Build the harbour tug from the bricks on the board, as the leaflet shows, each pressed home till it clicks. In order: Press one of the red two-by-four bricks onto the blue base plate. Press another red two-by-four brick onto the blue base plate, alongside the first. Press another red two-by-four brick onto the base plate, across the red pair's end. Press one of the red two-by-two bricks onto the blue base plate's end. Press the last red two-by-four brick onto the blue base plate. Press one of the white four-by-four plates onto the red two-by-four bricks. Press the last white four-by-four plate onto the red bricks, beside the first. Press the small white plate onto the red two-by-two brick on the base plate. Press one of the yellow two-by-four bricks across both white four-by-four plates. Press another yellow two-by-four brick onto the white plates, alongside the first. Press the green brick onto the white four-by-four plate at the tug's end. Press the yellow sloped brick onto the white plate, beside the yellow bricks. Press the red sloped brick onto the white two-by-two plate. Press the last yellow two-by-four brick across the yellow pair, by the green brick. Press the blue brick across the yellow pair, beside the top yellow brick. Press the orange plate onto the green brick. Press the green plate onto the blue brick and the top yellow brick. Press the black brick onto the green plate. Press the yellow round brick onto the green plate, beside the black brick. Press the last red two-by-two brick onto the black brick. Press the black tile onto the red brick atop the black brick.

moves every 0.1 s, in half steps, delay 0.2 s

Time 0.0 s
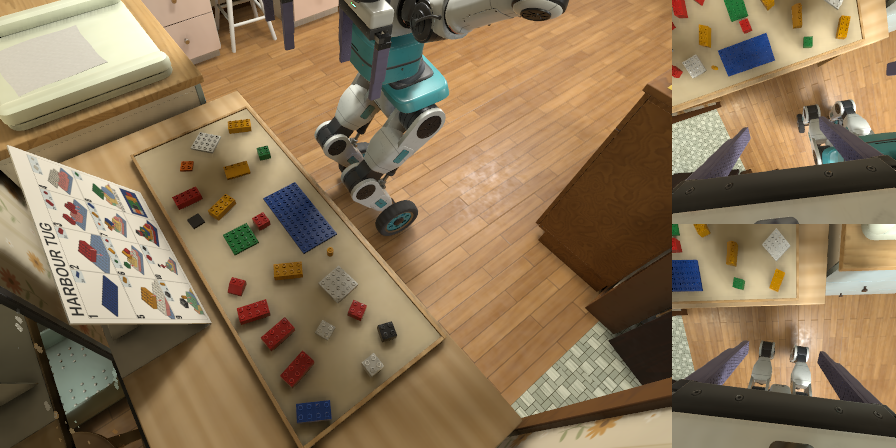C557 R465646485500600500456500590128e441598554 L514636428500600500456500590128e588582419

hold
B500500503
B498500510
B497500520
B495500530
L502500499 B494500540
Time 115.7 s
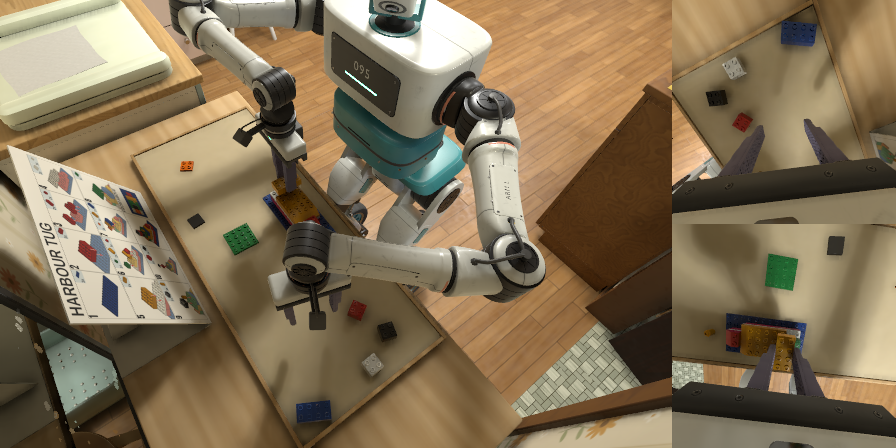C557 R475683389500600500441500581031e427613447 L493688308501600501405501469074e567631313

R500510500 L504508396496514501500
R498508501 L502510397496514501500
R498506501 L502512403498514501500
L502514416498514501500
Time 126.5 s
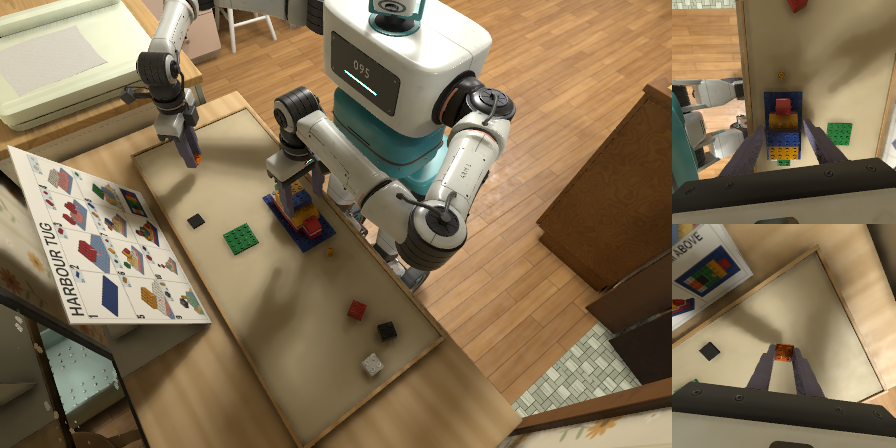C557 R414691415499600500510500599031e418622491 L487679373500600500430500428073e537623321

R585480470501536498500 L554512423500464500500
R585480470500536500500 L553514425500462500500e593502482
R587482469500536500500 L553516425499464498500
R584482468499536498500 L552514424499464498500
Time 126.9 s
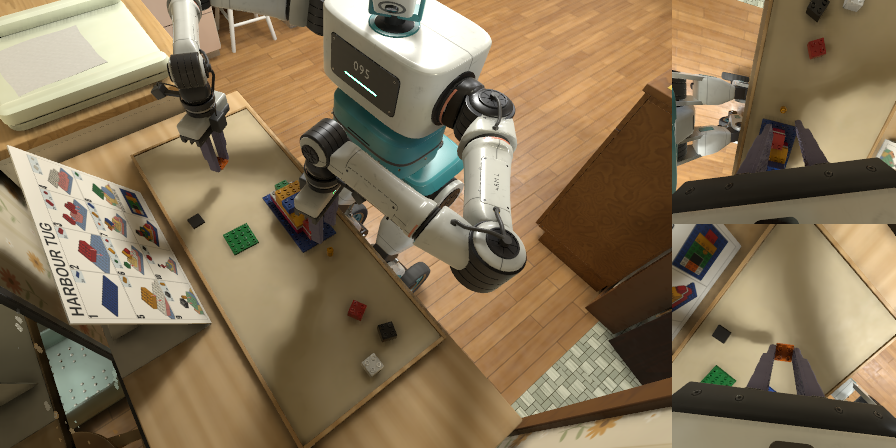C557 R433687409500600500537500593031e417618483 L498681356499600500453500412042e557625314

R584482468499538498500 L555516425499464498500
R585482470499538498500 L555516425499464498500
R585482470498536499500 L553516425498464499500
R581482471498534501500e521472439 L550516424498464501500
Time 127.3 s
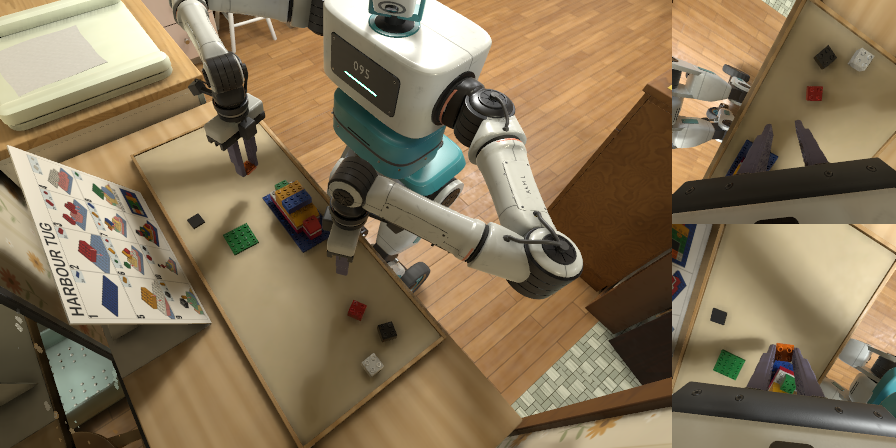C557 R452683402500600500561500579031e419614471 L510685339500600501479501402042e578626313

R568488475500528500500e521474446 L552516424500464500500
R553498482499522498500 L553516425500464500500
R528518489499514498500 L549518429498464499500
R511536497499508498500 L545520434498468499500
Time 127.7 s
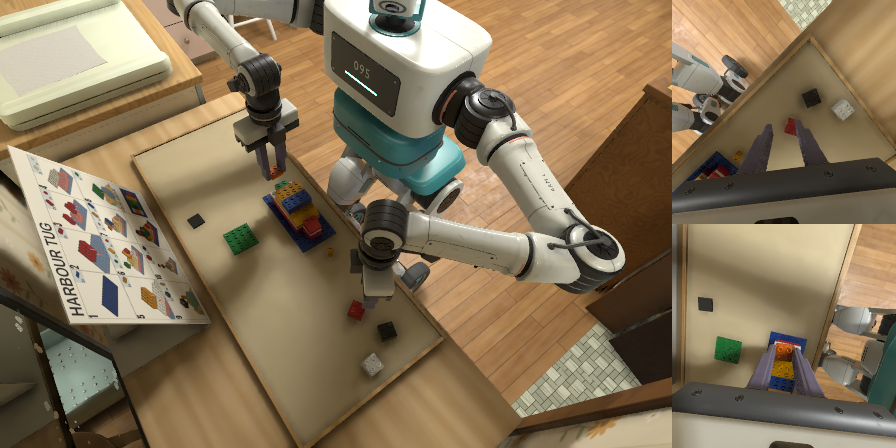C557 R468680396499600500578501563031e423609458 L522688323500600501507501400042e595628316

R501534498 L534524452500476500500
R500520500500500500500 L520524471500484500500
R500510500 L509516487
R500508500 L503508497
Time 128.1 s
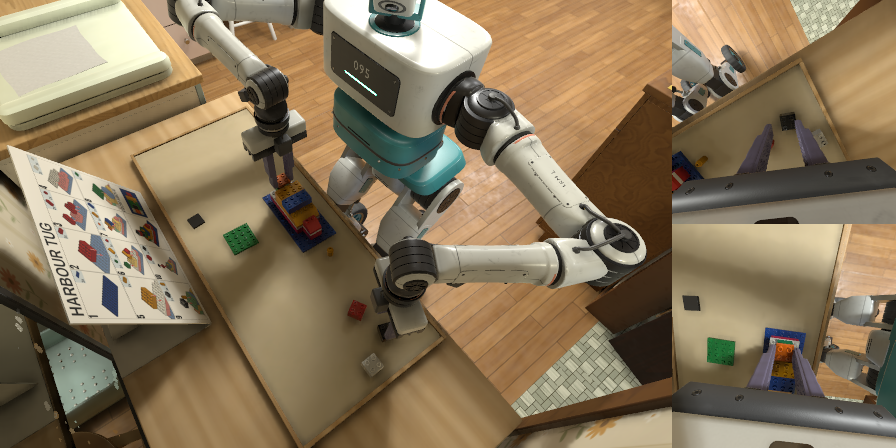C557 R471686395500600500581500559031e424611454 L531693311500600501528501404042e605629319

R500506500
hold
hold
hold
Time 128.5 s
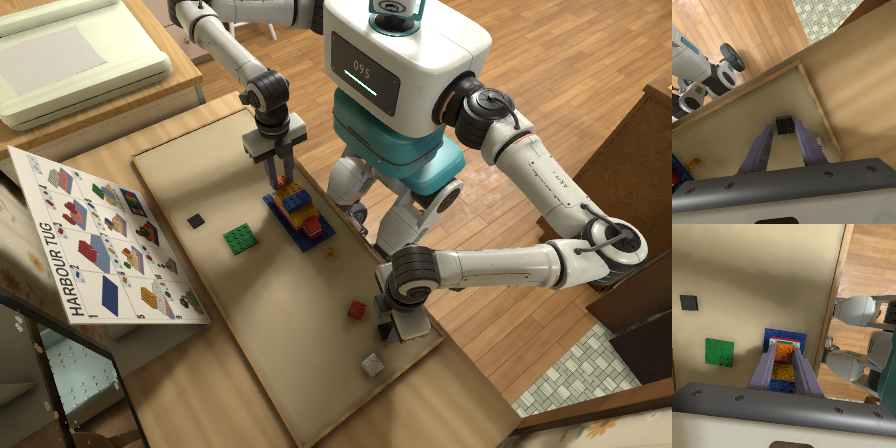C557 R471687395500600500581500559031e424612454 L531695310500600501530500404042e606629320

hold
R503502497502500499500
R505506496501500498500
R503506497501500498500
R500504500
hold
R499502502
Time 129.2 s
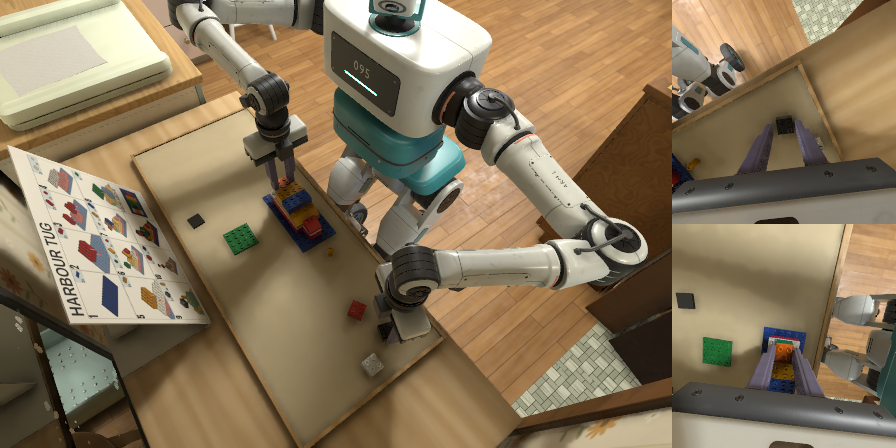C557 R471688395501600501581499559031e424613453 L531695310500600500530500404042e606629320

R498502499
R501502496
R503500497
R504500501
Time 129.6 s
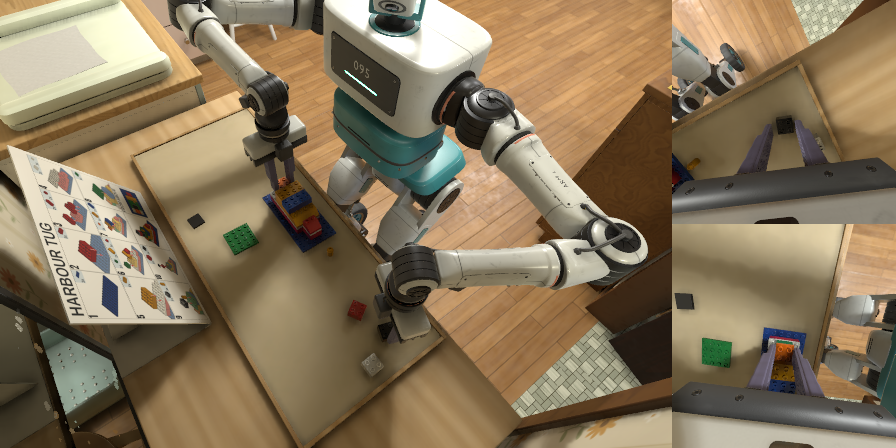C557 R471689395501600501581498559031e424613453 L531695310500600500530500404042e606629320

R502502501
R498504501
R498514501
R498522501
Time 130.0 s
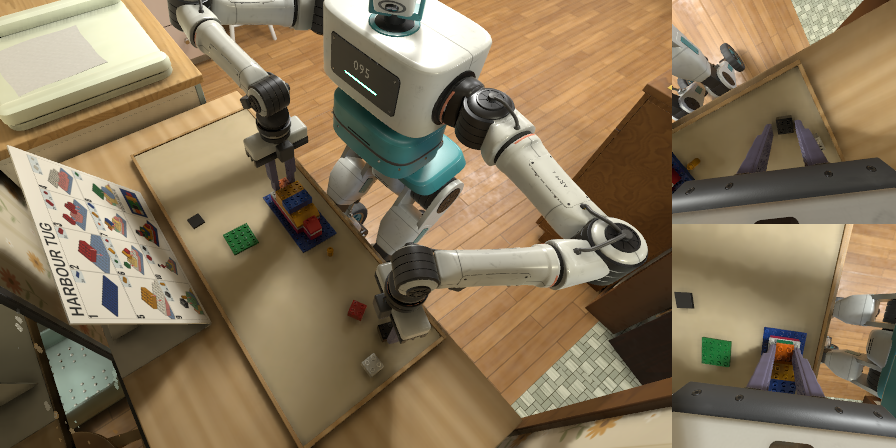C557 R472689395501600501581499559031e424613452 L531695310500600500530500404042e606629320

R498522501
L498502499
R498516501
R498512501
